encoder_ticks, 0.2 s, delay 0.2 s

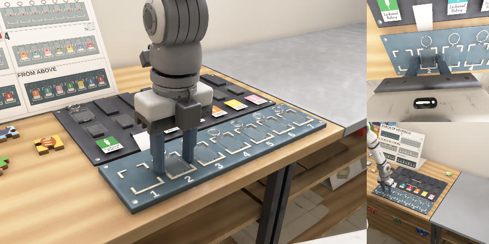R joints -15 31 132 0 16 -7, 429 98 12, 0 0 -100, 36 -93 0, 46. Torso joints 483. Camera 0 197 317, 85 -23 -47, -24 -97 2
1878,2406,3555,2049,2228,1974,46,483

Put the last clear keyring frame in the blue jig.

1869,2381,3526,2048,2282,1984,53,483
